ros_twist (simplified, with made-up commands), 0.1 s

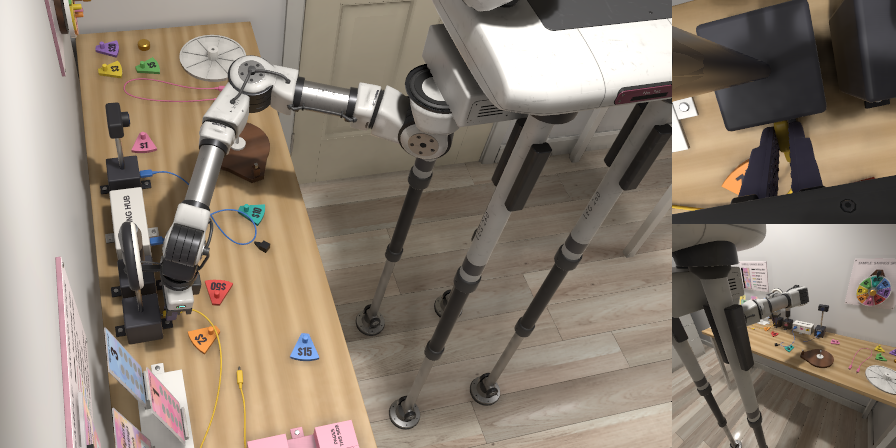R 790 142 50, 16 -1 -99, -2 -100 0, 11. Camera 837 941 1408, -26 -55 -79, -95 28 11

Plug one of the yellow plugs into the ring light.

twist: {linear: {x: 0.036, y: -0.004, z: 0.001}, angular: {x: 0.02, y: 0.06, z: 0.01}}
gripper: {position: 0.000}
